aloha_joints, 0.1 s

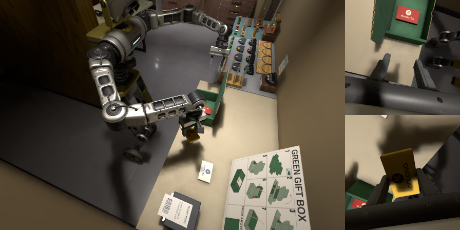R joints 79 51 -80 89 82 -91 83, 490 -283 943, 0 -1 -100, -71 -70 1, 56. L joints 94 42 -95 77 116 -74 -58, 530 166 1009, -1 -44 -90, -100 0 1, 49. Torso joints 435. Base. Camera 524 -701 1574, -18 60 -78, 95 31 2
[1.642, 0.732, -1.660, 1.348, 2.019, -1.294, -1.016, 0.45, 1.370, 0.890, -1.404, 1.555, 1.440, -1.584, 1.451, 0.50, 0.435, 0.000, 0.000, 0.000]

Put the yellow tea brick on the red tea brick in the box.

[1.639, 0.733, -1.661, 1.349, 2.019, -1.291, -1.017, 0.45, 1.384, 0.776, -1.412, 1.550, 1.442, -1.592, 1.393, 0.47, 0.437, 0.000, 0.000, 0.000]
